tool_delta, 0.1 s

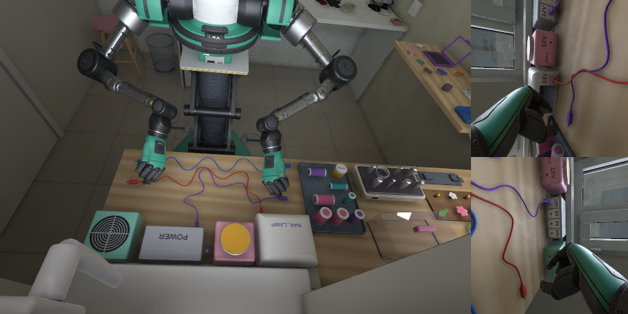R -229 660 391, -60 74 -30, 43 -1 -90, 13, tips 15 27 125, 15 66 125, 7 44 74, -10 40 66, -22 39 59. L 215 669 370, 61 75 -26, 39 0 92, 12, tips 15 -28 124, 15 -66 125, 7 -43 74, -10 -40 66, -21 -39 59. Base. Camera 730, 8 80 59, 100 -9 0

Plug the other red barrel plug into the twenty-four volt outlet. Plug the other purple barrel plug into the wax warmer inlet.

R493477521514499514499t500500500i499500500m499500500r500500499l500500500 L503502513487499486499t500500500i499501500m500500500r500500500l500500500 B500500500
